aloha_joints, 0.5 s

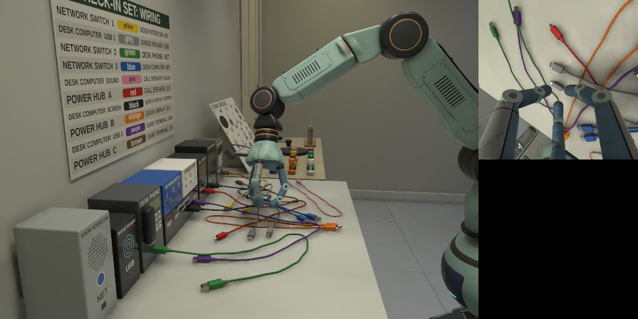R joints -1 20 91 30 61 91, 504 120 73, -2 43 -90, -27 -87 -41, 24, tips 0 -21 145, 18 10 145, -17 10 145. Torso joints 115. Base. Camera 394 1000 381, 18 -96 -22, -98 -19 -1
[-0.023, 0.348, 1.588, 0.515, 1.061, 1.588, 0.17, 0.000, -0.021, 0.145, 0.018, 0.010, 0.145, -0.017, 0.010, 0.145, 0.115, 0.000, 0.000, 0.000]

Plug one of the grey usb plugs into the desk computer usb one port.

[0.114, 0.547, 1.420, 0.852, 1.343, 1.019, 0.22, 0.000, -0.023, 0.146, 0.021, 0.011, 0.146, -0.020, 0.012, 0.146, 0.115, 0.000, 0.000, 0.000]
